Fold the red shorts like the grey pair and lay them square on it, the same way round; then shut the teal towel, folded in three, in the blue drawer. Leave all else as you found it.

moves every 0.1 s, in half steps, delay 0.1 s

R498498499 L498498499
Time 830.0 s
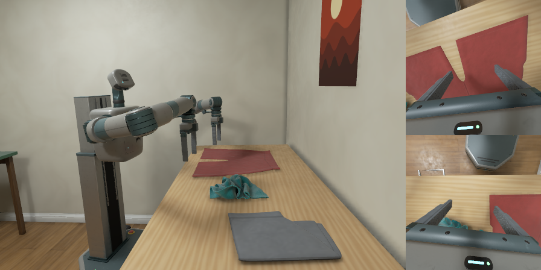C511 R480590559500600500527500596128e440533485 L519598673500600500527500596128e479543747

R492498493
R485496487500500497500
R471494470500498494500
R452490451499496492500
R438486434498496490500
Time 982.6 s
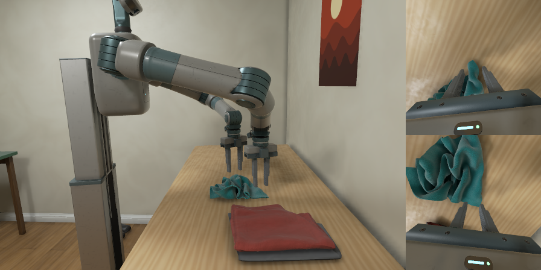C511 R556612509500600500598500518036e531506436 L535612563500600500590500544054e502517637

R500544500 L498544499
R498530499 L497530500
R497514500 L497516500
R497506500
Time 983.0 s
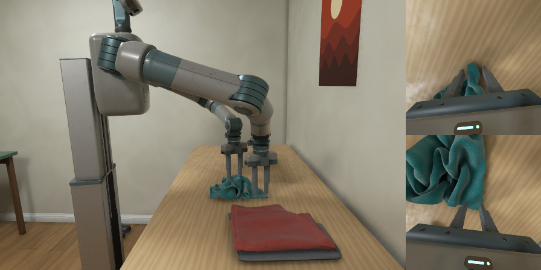C511 R556620509500600500598500518036e530511439 L535620563500600500590500544054e502521635

hold
hold
R498498499
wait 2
R498502499 L498500499
R498504499 L498504499
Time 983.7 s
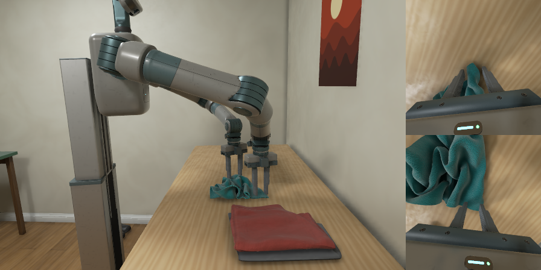C511 R556620509500600500598500518036e530512439 L535621563500600500590500544054e502522635

R497506500 L498506499
R497506500 L497506500
R497506500 L497504500
R498506499 L497504500
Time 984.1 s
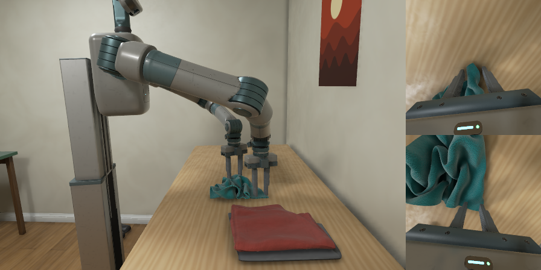C511 R556621509500600500598500518036e529513439 L535622563500600500590500544054e502522634

R498504499 L498506499
R498504499 L498506499
R498506499 L498506499
R498506499 L497504500
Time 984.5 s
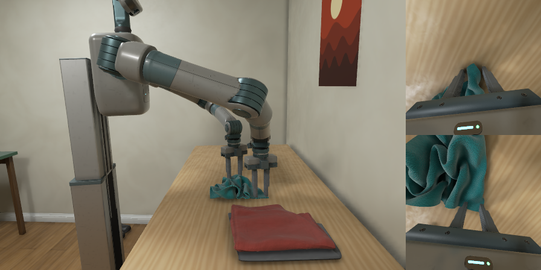C511 R556622509500600500598500518036e529514439 L535623563500600500590500544054e502523634

R498506499 L497506500
L498506499
R498504499 L498506499
hold
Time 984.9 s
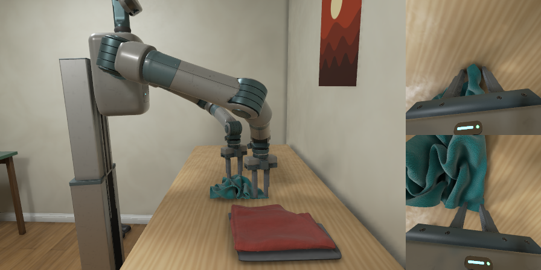C511 R556623509500600500598500518036e529514440 L535624563500600500590500544054e501523634

hold
R498504499500500500490 L498506499500500500460
R498504499500500500490 L498504499500500500460
R498502499500500500490 L498502499500500500464
